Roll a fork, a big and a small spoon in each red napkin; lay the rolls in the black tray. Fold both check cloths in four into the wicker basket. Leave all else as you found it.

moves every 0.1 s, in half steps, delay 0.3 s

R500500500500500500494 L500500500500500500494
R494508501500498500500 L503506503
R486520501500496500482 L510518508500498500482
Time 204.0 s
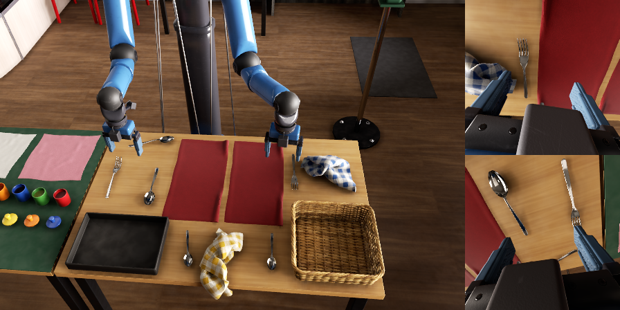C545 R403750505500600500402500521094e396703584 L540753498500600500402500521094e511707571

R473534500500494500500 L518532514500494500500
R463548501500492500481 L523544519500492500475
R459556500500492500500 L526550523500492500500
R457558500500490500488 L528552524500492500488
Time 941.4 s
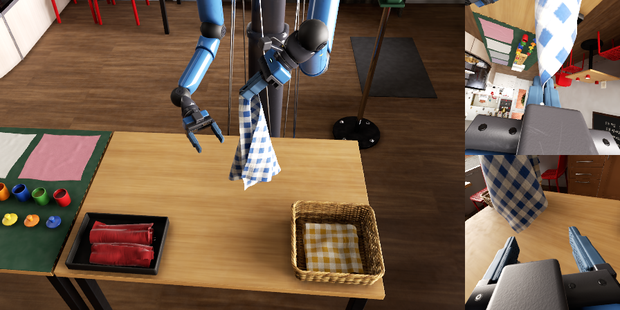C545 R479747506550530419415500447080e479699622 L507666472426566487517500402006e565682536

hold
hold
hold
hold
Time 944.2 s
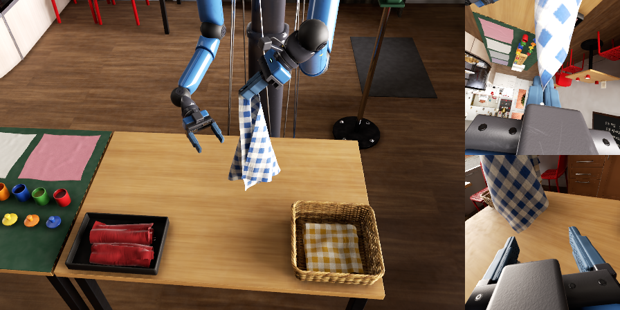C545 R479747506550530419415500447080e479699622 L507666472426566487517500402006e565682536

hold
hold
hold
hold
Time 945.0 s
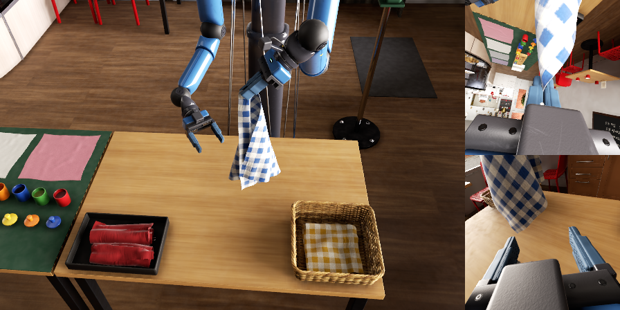C545 R479747506550530419415500447080e479699622 L507666472426566487517500402006e565682536

hold
hold
hold
hold
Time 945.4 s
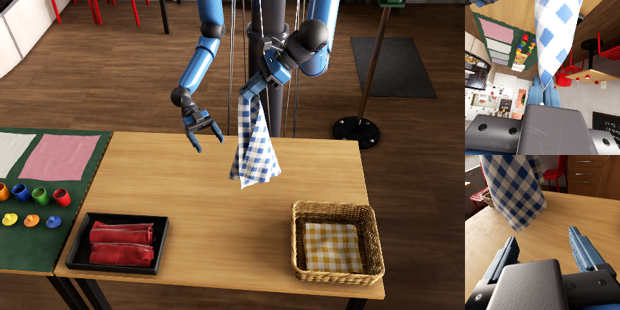C545 R479747506550530419415500447080e479699622 L507666472426566487517500402006e565682536

hold
hold
hold
hold
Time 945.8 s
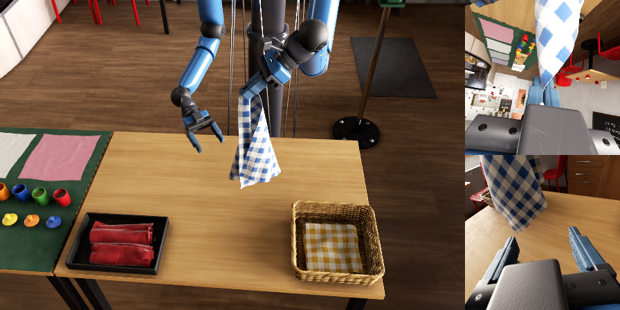C545 R479747506550530419415500447080e479699622 L507666472426566487517500402006e565682536

hold
hold
hold
hold
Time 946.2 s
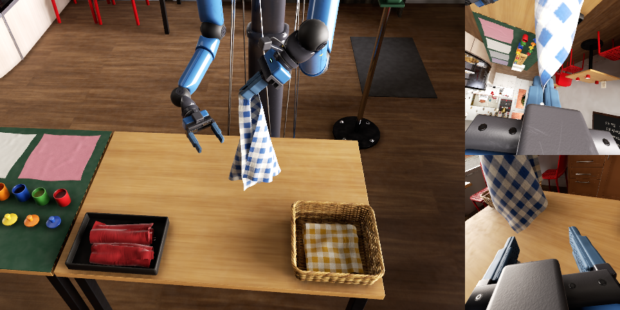C545 R479747506550530419415500447080e479699622 L507666472426566487517500402006e565682536

hold
hold
hold
hold
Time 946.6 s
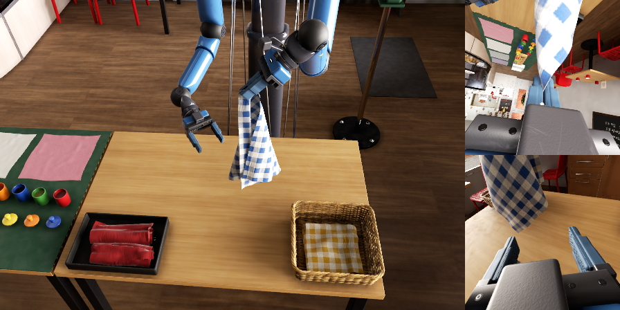C545 R479747506550530419415500447080e479699622 L507666472426566487517500402006e565682536

hold
hold
hold
hold
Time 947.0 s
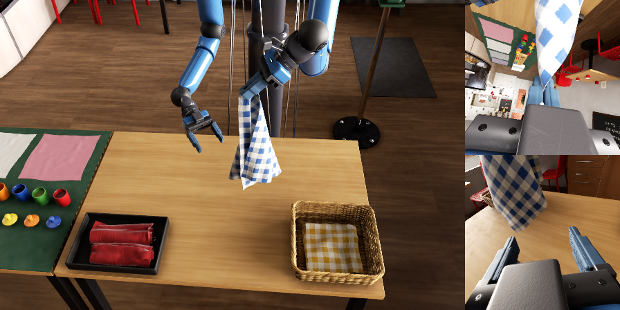C545 R479747506550530419415500447080e479699622 L507666472426566487517500402006e565682536

hold
hold
hold
hold
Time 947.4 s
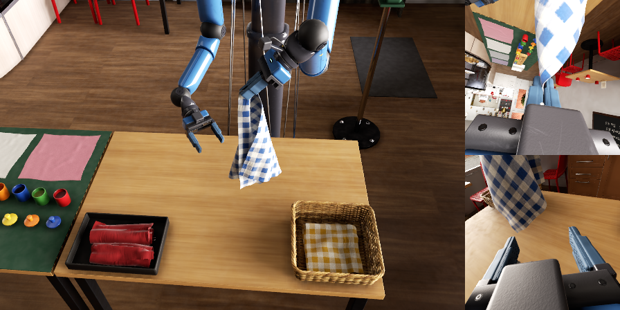C545 R479747506550530419415500447080e479699622 L507666472426566487517500402006e565682536

hold
hold
hold
hold
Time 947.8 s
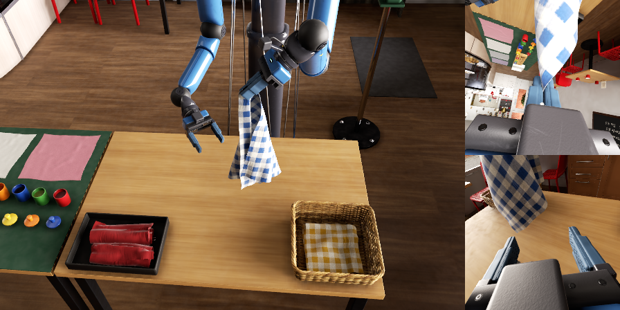C545 R479747506550530419415500447080e479699622 L507666472426566487517500402006e565682536

hold
hold
hold
hold
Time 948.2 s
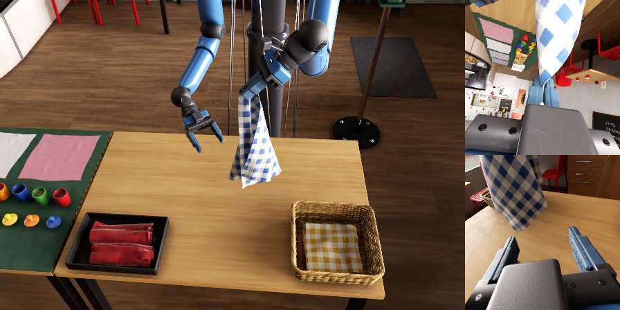C545 R479747506550530419415500447080e479699622 L507666472426566487517500402006e565682536

hold
hold
hold
hold
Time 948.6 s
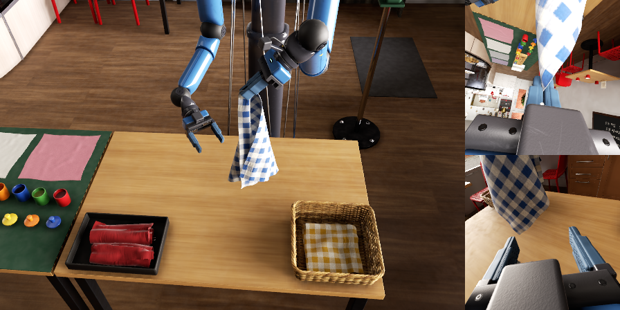C545 R479747506550530419415500447080e479699622 L507666472426566487517500402006e565682536

hold
hold
hold
hold
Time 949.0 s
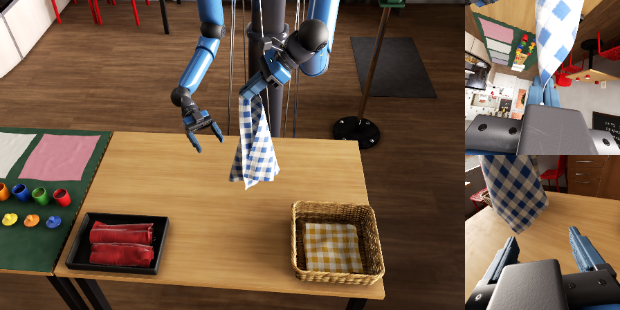C545 R479747506550530419415500447080e479699622 L507666472426566487517500402006e565682536

hold
hold
hold
hold
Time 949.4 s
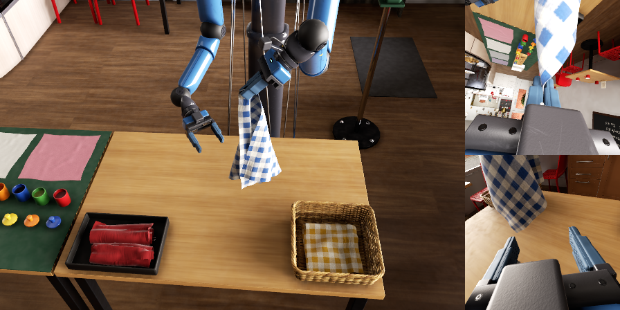C545 R479747506550530419415500447080e479699622 L507666472426566487517500402006e565682536

hold
hold
hold
hold
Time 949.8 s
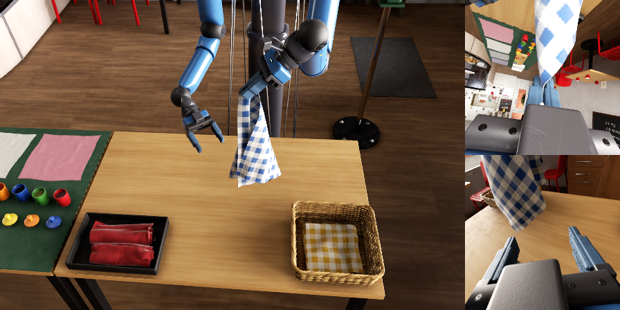C545 R479747506550530419415500447080e479699622 L507666472426566487517500402006e565682536

hold
hold
hold
hold
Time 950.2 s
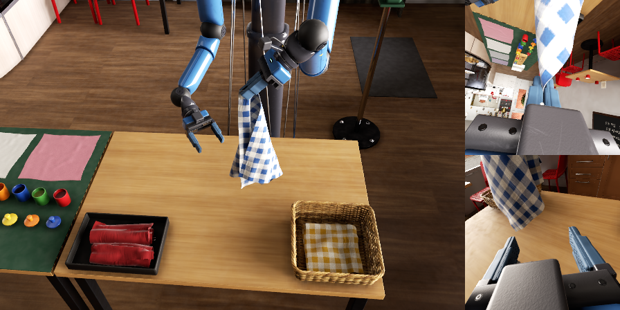C545 R479747506550530419415500447080e479699622 L507666472426566487517500402006e565682536

hold
hold
hold
hold
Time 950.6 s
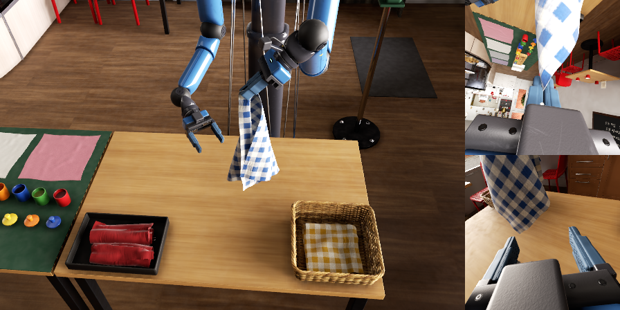C545 R479747506550530419415500447080e479699622 L507666472426566487517500402006e565682536

hold
hold
hold
hold
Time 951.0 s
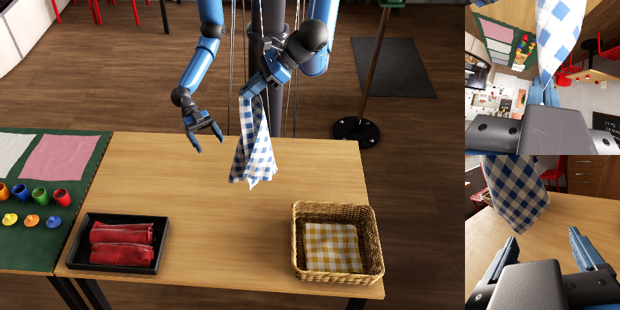C545 R479747506550530419415500447080e479699622 L507666472426566487517500402006e565682536

hold
hold
hold
hold
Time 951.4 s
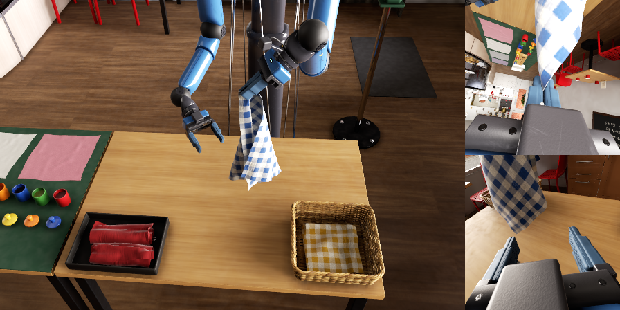C545 R479747506550530419415500447080e479699622 L507666472426566487517500402006e565682536

hold
hold
hold
hold
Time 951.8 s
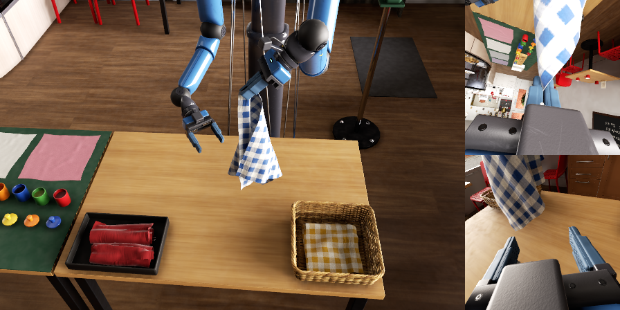C545 R479747506550530419415500447080e479699622 L507666472426566487517500402006e565682536

hold
hold
hold
hold
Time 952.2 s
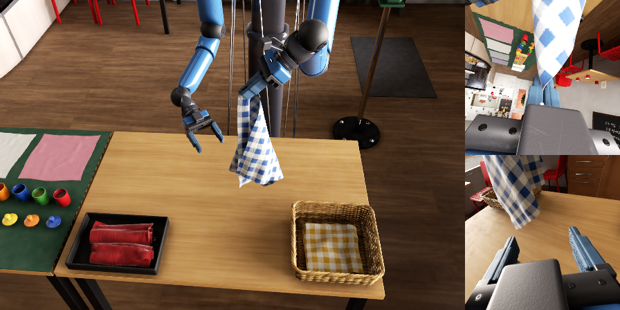C545 R479747506550530419415500447080e479699622 L507666472426566487517500402006e565682536

hold
hold
hold
hold
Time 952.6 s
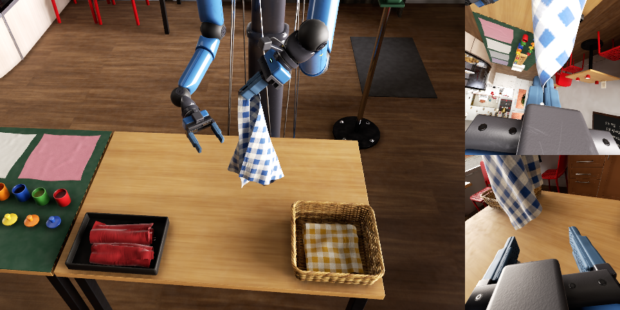C545 R479747506550530419415500447080e479699622 L507666472426566487517500402006e565682536

hold
hold
hold
hold
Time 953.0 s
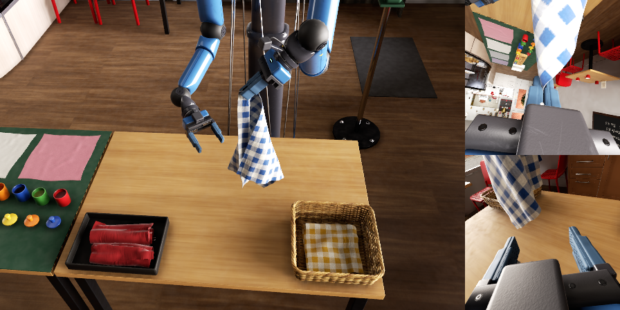C545 R479747506550530419415500447080e479699622 L507666472426566487517500402006e565682536

hold
hold
hold
hold
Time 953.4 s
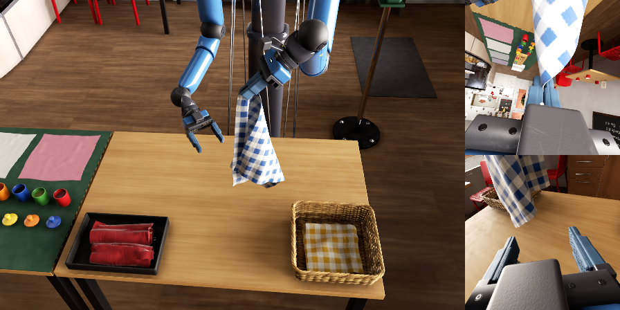C545 R479747506550530419415500447080e479699622 L507666472426566487517500402006e565682536

hold
hold
hold
hold
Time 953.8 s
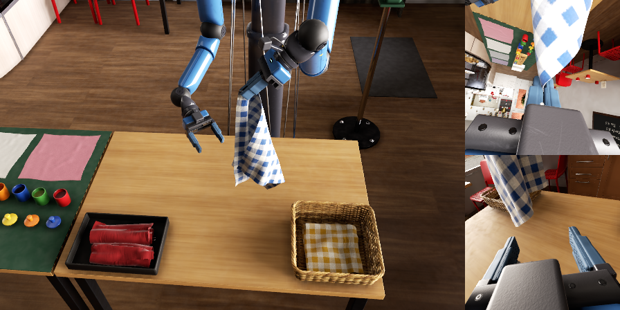C545 R479747506550530419415500447080e479699622 L507666472426566487517500402006e565682536

hold
hold
hold
hold
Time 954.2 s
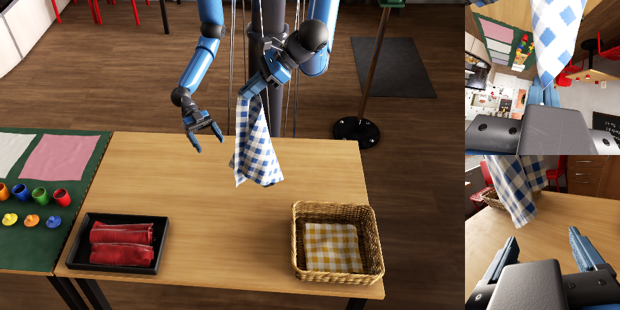C545 R479747506550530419415500447080e479699622 L507666472426566487517500402006e565682536

hold
hold
hold
hold
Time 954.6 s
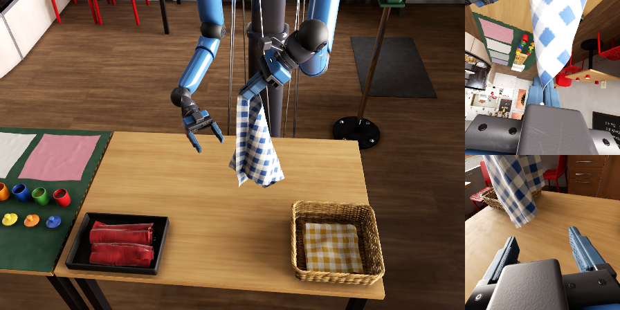C545 R479747506550530419415500447080e479699622 L507666472426566487517500402006e565682536

hold
hold
hold
hold
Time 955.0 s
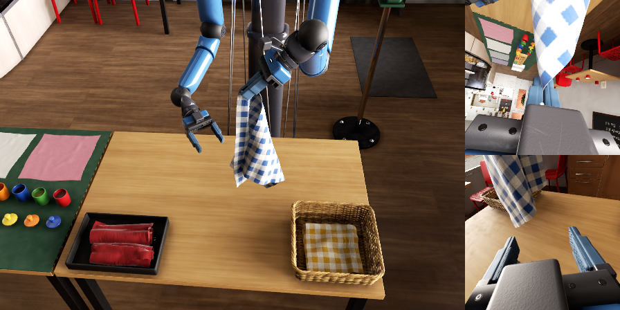C545 R479747506550530419415500447080e479699622 L507666472426566487517500402006e565682536

hold
hold
hold
hold
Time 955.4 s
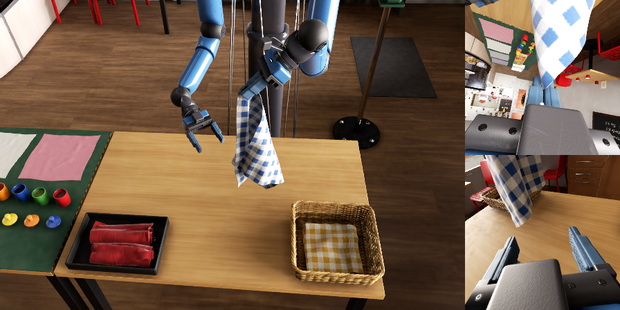C545 R479747506550530419415500447080e479699622 L507666472426566487517500402006e565682536

hold
hold
hold
hold
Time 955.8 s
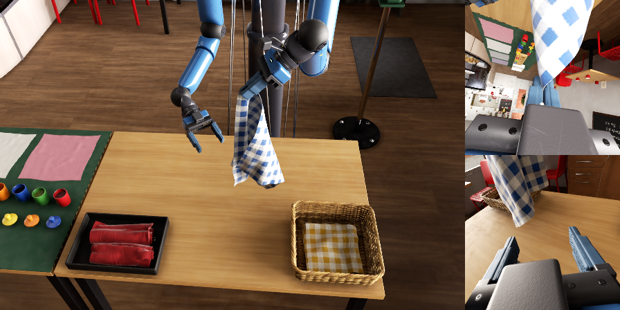C545 R479747506550530419415500447080e479699622 L507666472426566487517500402006e565682536

hold
hold
hold
hold
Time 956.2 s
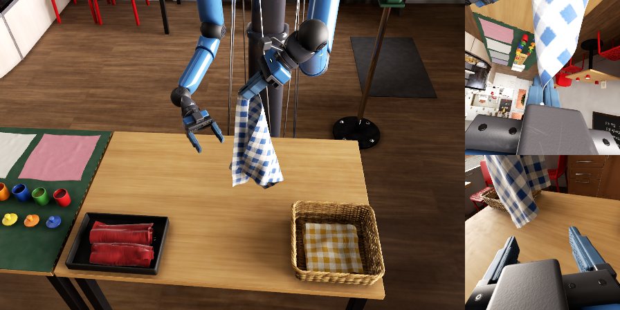C545 R479747506550530419415500447080e479699622 L507666472426566487517500401006e565682536

hold
hold
hold
hold
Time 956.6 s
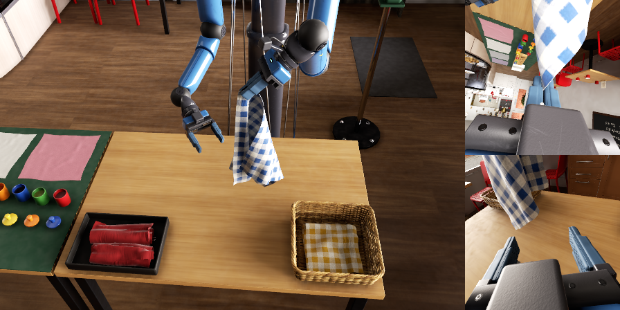C545 R479747506550530419415500447080e479699622 L507666472426566487517500402006e565682536

hold
hold
hold
hold
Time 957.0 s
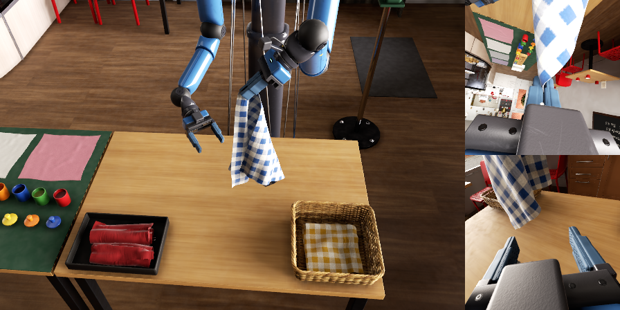C545 R479747506550530419415500447080e479699622 L507666472426566487517500402006e565682536

hold
hold
hold
hold
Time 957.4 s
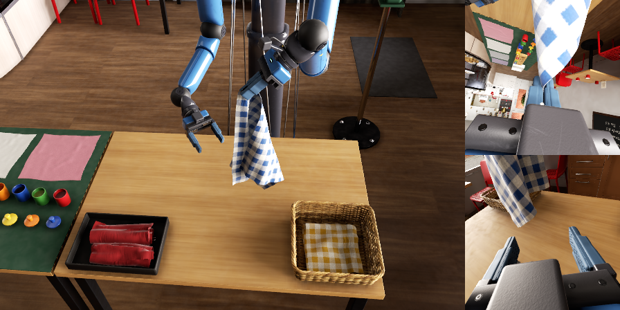C545 R479747506550530419415500447080e479699622 L507666472426566487517500402006e565682536

hold
hold
hold
hold
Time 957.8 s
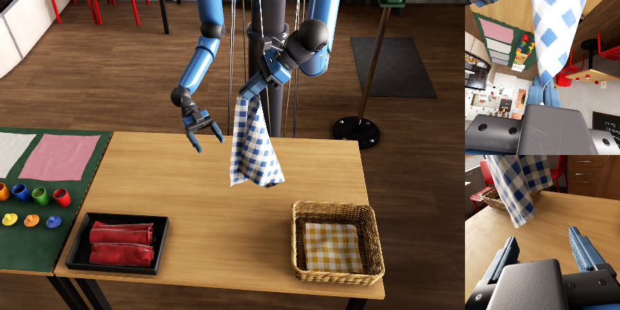C545 R479747506550530419415500447080e479699622 L507666472426566487517500402006e565682536

hold
hold
hold
hold
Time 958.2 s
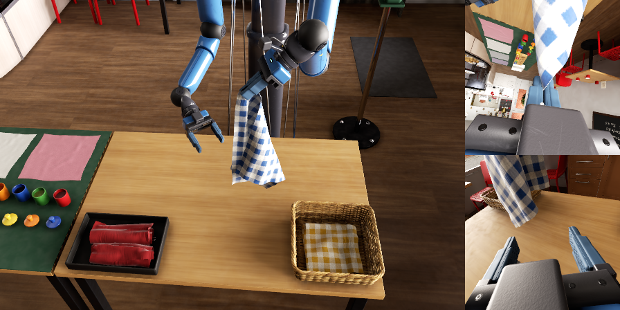C545 R479747506550530419415500447080e479699622 L507666472426566487517500402006e565682536

hold
hold
hold
hold
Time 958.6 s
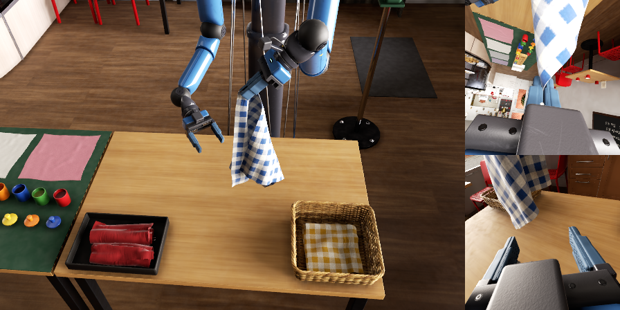C545 R479747506550530419415500447080e479699622 L507666472426566487517500402006e565682536

hold
hold
hold
hold
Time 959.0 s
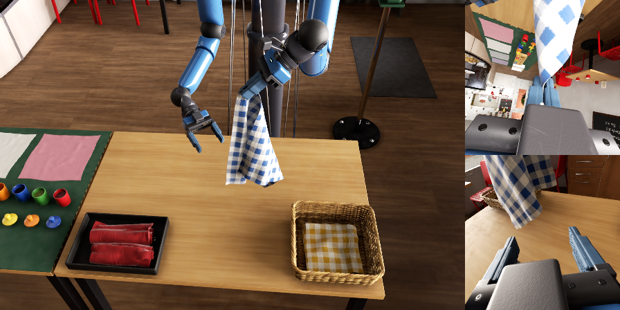C545 R479747506550530419415500447080e479699622 L507666472426566487517500402006e565682536

hold
hold
hold
hold
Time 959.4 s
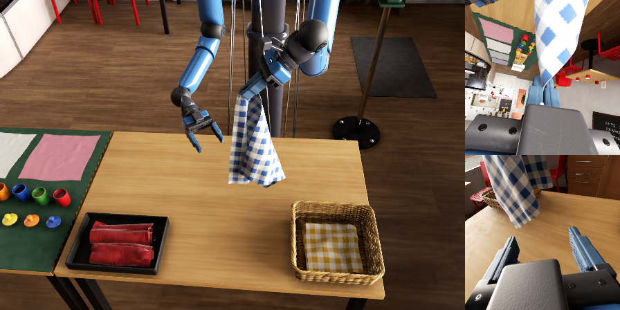C545 R479747506550530419415500447080e479699622 L507666472426566487517500402006e565682536

hold
hold
hold
hold
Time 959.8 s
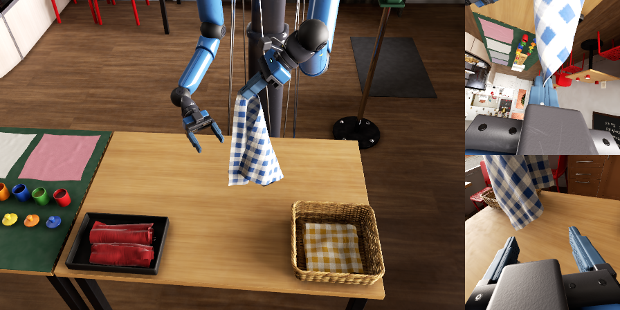C545 R479747506550530419415500447080e479699622 L507666472426566487517500402002e565682536

hold
hold
hold
hold
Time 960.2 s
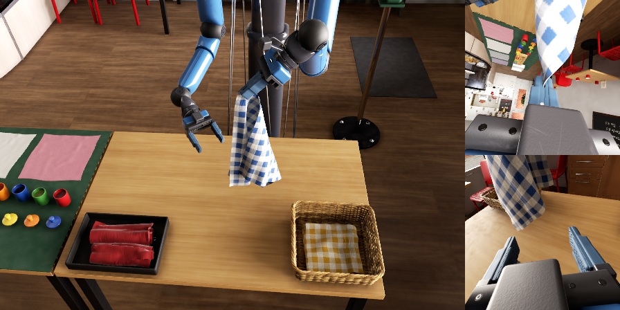C545 R479747506550530419415500447080e479699622 L507666472426566487517500402002e565682536

hold
hold
hold
hold
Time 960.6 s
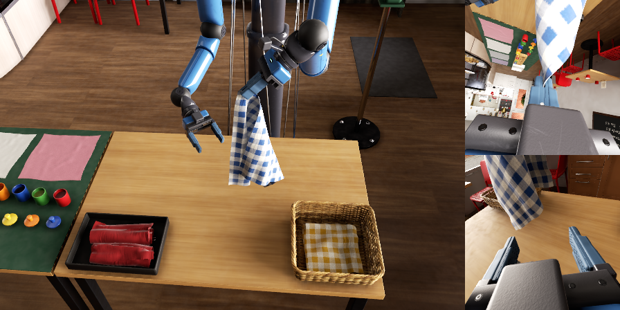C545 R479747506550530419415500447080e479699622 L507666472426566487517500402002e565682536

hold
hold
hold
hold
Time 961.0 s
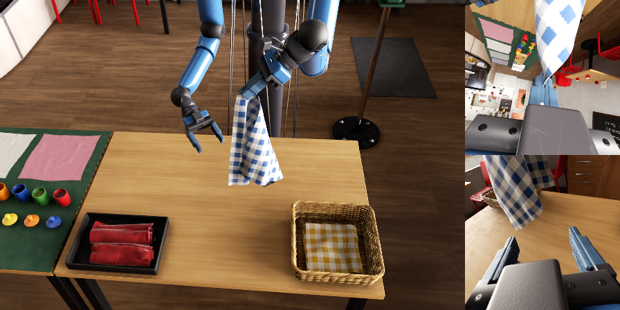C545 R479747506550530419415500447080e479699622 L507666472426566487517500402002e565682536

hold
hold
hold
hold
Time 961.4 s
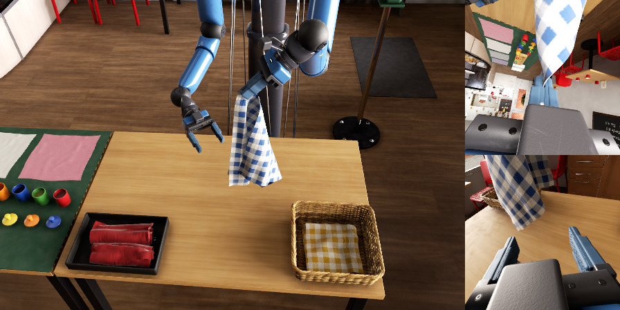C545 R479747506550530419415500447080e479699622 L507666472426566487517500402002e565682536

hold
hold
hold
hold
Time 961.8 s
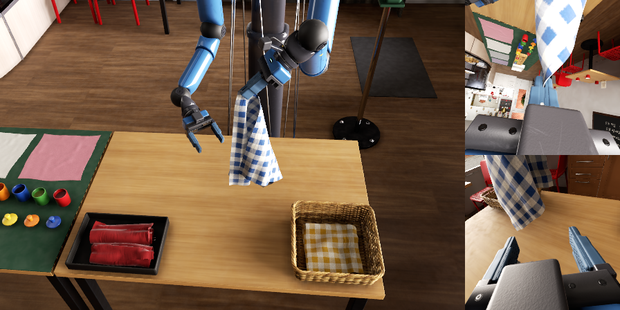C545 R479747506550530419415500447080e479699622 L507666472426566487517500402002e565682536

hold
hold
hold
hold
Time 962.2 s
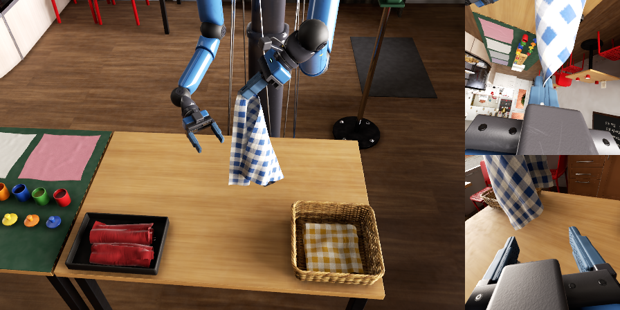C545 R479747506550530419415500447080e479699622 L507666472426566487517500402002e565682536

hold
hold
hold
hold
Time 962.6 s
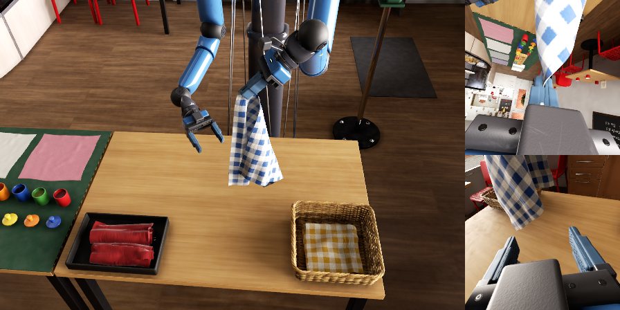C545 R479747506550530419415500447080e479699622 L507666472426566487517500402002e565682536

hold
hold
hold
hold
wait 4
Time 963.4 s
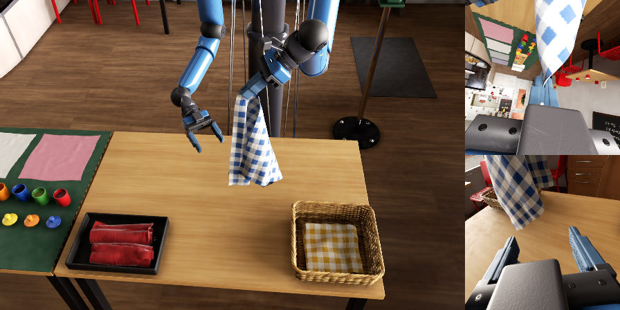C545 R479747506550530419415500447080e479699622 L507666472426566487517500402002e565682536

hold
R491496490500496500497
R485490479502492501500
R480486468505488503500
R478484460505484505500
R481484457505482505493
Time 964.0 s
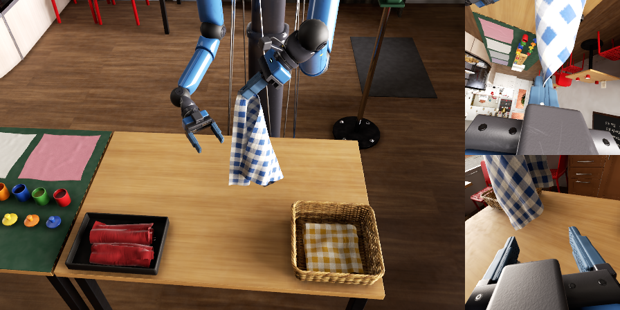C545 R478746505551530419416500446080e479699620 L507666472426566487517500402002e565682536

R486484458505482505489
R488486460505482505500
R490486459505482505497 L500498502
R496486458506480507500
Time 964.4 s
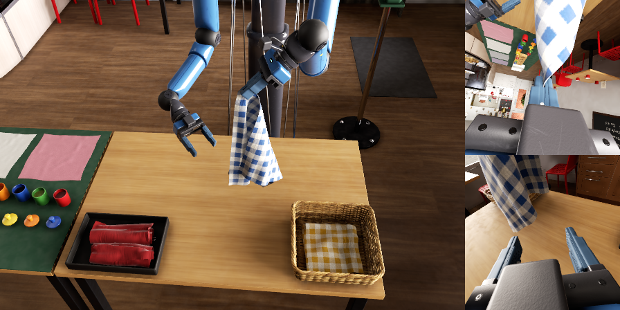C545 R473743496560535428423500436066e472700605 L507666472426566487517500402002e565682536

R504488456506480507496
R511488452506480507500
R519488450506478507496
R527488450504480507500
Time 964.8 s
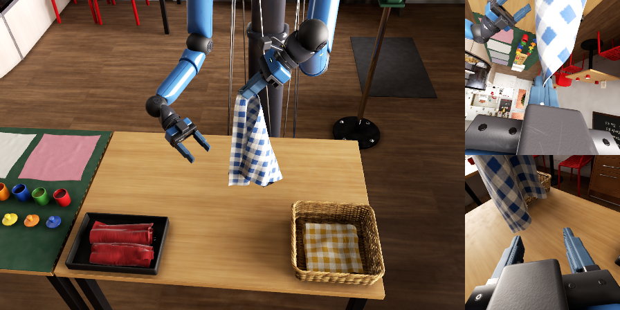C545 R471740488567540438432500426063e466699594 L507666472426566487517500402002e565682536

R531488451503482505496
R534490455503482505500
R536492461503484505500
R536496471503486505500
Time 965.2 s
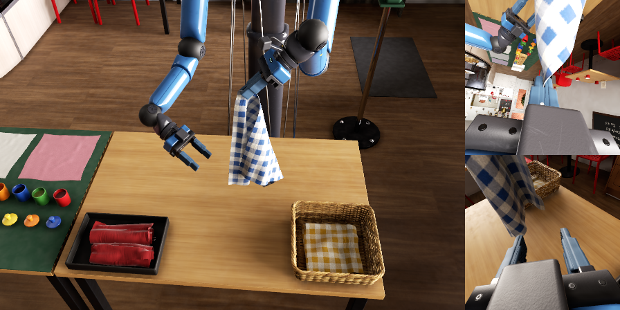C545 R475738477574545451445500417055e461694578 L507666472426566487517500402002e565682536

R534500478501490504497
R532502480500494502500
R533506484500496502500
R533512484
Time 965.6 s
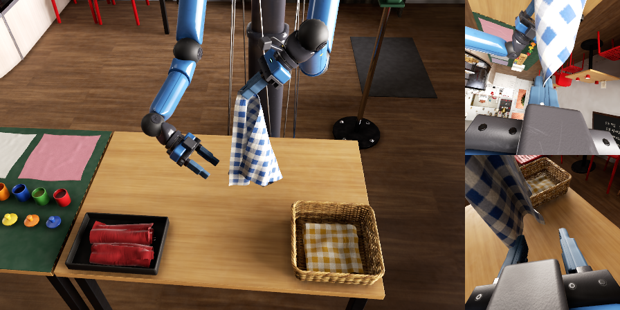C545 R484736467578550463457500410048e460687562 L507666472426566487517500402002e565682536

R536518485500498500500
R534522488
R534524488500502498497
R531524491
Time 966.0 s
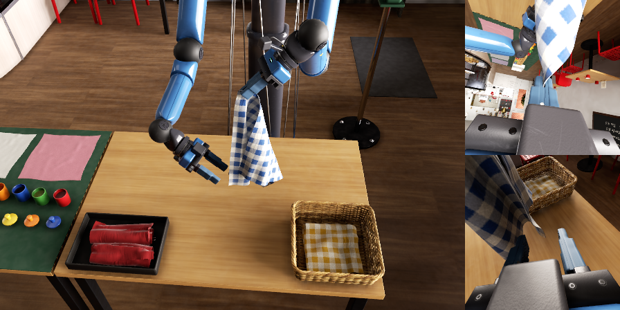C545 R490738463579551465459500409048e461685558 L507666472426566487517500402002e565682536

R529522493
R521518495
R514512497
hold
